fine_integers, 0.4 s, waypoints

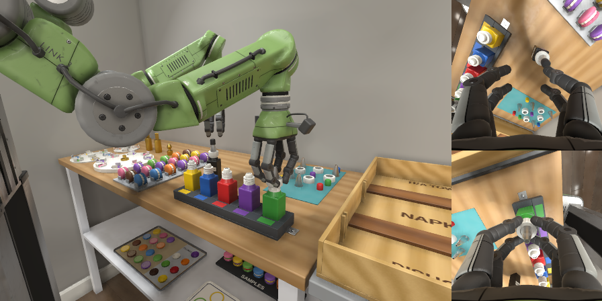R 416 -200 978, 0 0 -100, -99 -11 0, 11, tips 19 -13 145, 18 14 145, -18 12 146, -18 -12 146. L 435 100 1044, 0 0 -100, 58 81 0, 52, tips 19 34 146, 18 -34 146, -18 -34 146, -18 34 146. Base. Camera 83 -563 1170, 49 84 -25, 86 -51 -4
41596,-20000,97822,23450,-20901,-25,1093,1922,-1308,14535,1842,1386,14547,-1842,1192,14571,-1842,-1193,14568,43451,9985,104448,-9591,-29866,-18,5231,1856,3436,14630,1842,-3394,14648,-1842,-3440,14645,-1842,3431,14647,0,0,0

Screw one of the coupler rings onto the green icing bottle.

41539,-19982,97644,10827,-29514,-9,0,1860,620,13578,1942,-1519,12984,-1742,-1773,12917,-1742,1747,12894,43455,9963,104450,-9591,-29864,-17,5338,1856,3510,14631,1842,-3426,14652,-1842,-3474,14650,-1842,3537,14649,12,-4,-4
